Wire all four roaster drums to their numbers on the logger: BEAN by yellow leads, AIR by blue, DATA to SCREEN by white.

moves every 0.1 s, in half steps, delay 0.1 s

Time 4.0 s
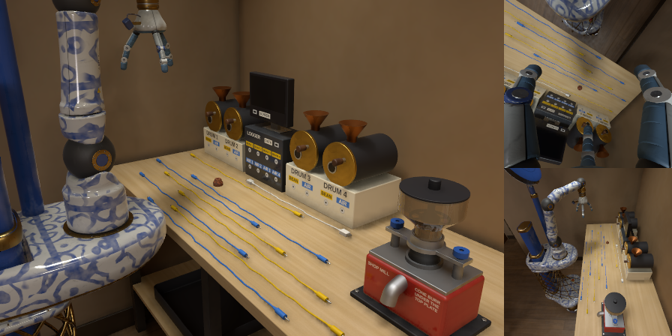C520 R429536576499600500444500583142t500418647i571541647m429541647e409491499

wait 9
R500498500
R500494500t500506500i495497500m505497500
R500492500t500512500i490494500m510494500
R500494500t500511500i490494500m510494500
Rt500509499i491495499m509495499
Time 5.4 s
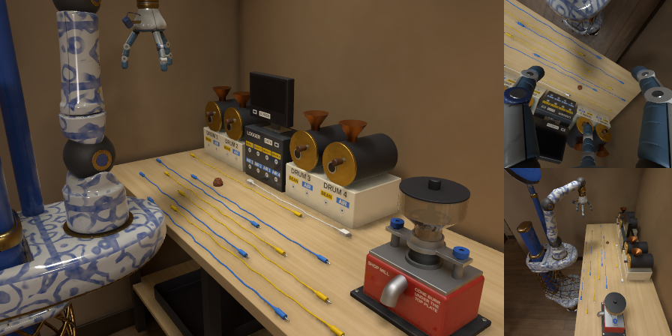C520 R429535576499600500444500583140t500422647i568539647m432539647e410491499

Rt500506500i491495500m509495500
Rt500505500i490495500m510495500
Rt500506500i490494500m510494500
Rt500507500i490494500m510494500
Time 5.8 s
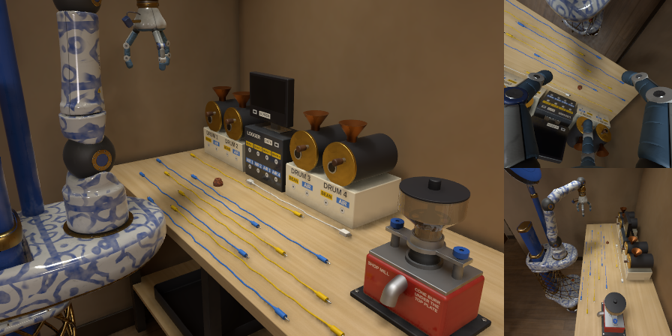C520 R429535576499600500444500583113t500434647i555532647m445532647e410491499

Rt500508500i490494500m510494500
Rt500508500i490494499m510494499
Rt500508500i490494495m510494495 B500503500
Rt500508500i490494491m510494491 B500510500
